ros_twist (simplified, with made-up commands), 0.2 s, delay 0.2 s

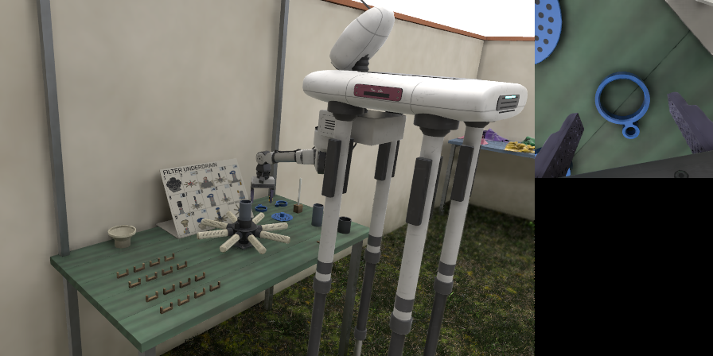R 818 -272 52, 0 0 -100, 60 80 1, 84. Base. Camera -537 1155 744, 65 -70 -28, -72 -69 6

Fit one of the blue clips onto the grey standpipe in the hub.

twist: {linear: {x: -0.003, y: 0.001, z: -0.084}, angular: {x: 0.01, y: 0.00, z: -0.02}}
gripper: {position: 0.055}
cmd_vel: {linear: {x: 0.000, y: 0.000}, angular: {z: 0.00}}
